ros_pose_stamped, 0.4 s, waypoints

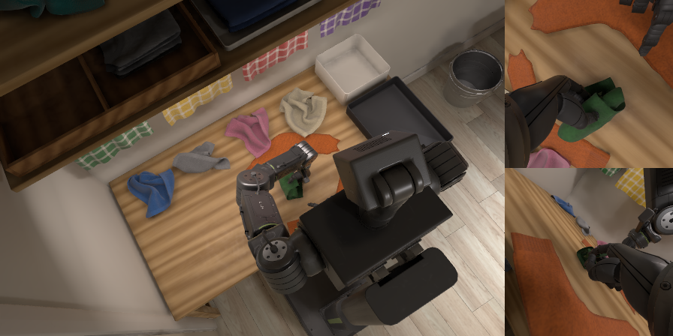R 231 -48 850, 34 16 -93, 84 39 37, 0, tips 27 65 79, 25 93 102, 4 34 53, -8 32 49, -18 31 46. L 385 -16 849, 12 68 -73, 12 72 69, 13, tips 13 -28 103, 17 -54 105, 4 -53 104, -11 -50 103, -23 -51 92. Base. Camera -42 253 2288, 36 -11 -93, -51 -85 -10
right_pose: {position: {x: 0.2307, y: -0.0481, z: 0.8504}, orientation: {x: 0.528, y: 0.828, z: 0.160, w: 0.101}}
right_gripper: {position: 0.0000}
right_thumb: {thumb_x: 0.0273, thumb_y: 0.0652, thumb_z: 0.0794}
right_index: {index_x: 0.0245, index_y: 0.0927, index_z: 0.1017}
right_middle: {middle_x: 0.0043, middle_y: 0.0338, middle_z: 0.0534}
right_ring: {ring_x: -0.0084, ring_y: 0.0319, ring_z: 0.0493}
right_little: {little_x: -0.0183, little_y: 0.0313, little_z: 0.0456}
left_pose: {position: {x: 0.3852, y: -0.0163, z: 0.8494}, orientation: {x: 0.078, y: 0.926, z: 0.368, w: 0.034}}
left_gripper: {position: 0.0128}
left_thumb: {thumb_x: 0.0135, thumb_y: -0.0277, thumb_z: 0.1032}
left_index: {index_x: 0.0173, index_y: -0.0535, index_z: 0.1046}
left_middle: {middle_x: 0.0037, middle_y: -0.0527, middle_z: 0.1045}
left_ring: {ring_x: -0.0108, ring_y: -0.0500, ring_z: 0.1026}
left_little: {little_x: -0.0228, little_y: -0.0505, little_z: 0.0915}
base: {forward: 0.0000, left: 0.0000, turn_left: 0.000}

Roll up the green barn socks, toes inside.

right_pose: {position: {x: 0.2300, y: -0.0479, z: 0.8499}, orientation: {x: 0.528, y: 0.828, z: 0.159, w: 0.101}}
right_thumb: {thumb_x: 0.0272, thumb_y: 0.0651, thumb_z: 0.0793}
right_index: {index_x: 0.0243, index_y: 0.0918, index_z: 0.1024}
right_middle: {middle_x: 0.0043, middle_y: 0.0338, middle_z: 0.0533}
right_ring: {ring_x: -0.0086, ring_y: 0.0314, ring_z: 0.0495}
right_little: {little_x: -0.0180, little_y: 0.0311, little_z: 0.0454}
left_pose: {position: {x: 0.3839, y: -0.0224, z: 0.8414}, orientation: {x: 0.076, y: 0.898, z: 0.432, w: 0.041}}
left_gripper: {position: 0.0012}
left_thumb: {thumb_x: 0.0145, thumb_y: -0.0397, thumb_z: 0.0992}
left_index: {index_x: 0.0177, index_y: -0.0469, index_z: 0.1028}
left_middle: {middle_x: 0.0038, middle_y: -0.0514, middle_z: 0.1043}
left_ring: {ring_x: -0.0105, ring_y: -0.0494, ring_z: 0.1018}
left_little: {little_x: -0.0227, little_y: -0.0505, little_z: 0.0916}
base: {forward: 0.0000, left: -0.0002, turn_left: 0.000}
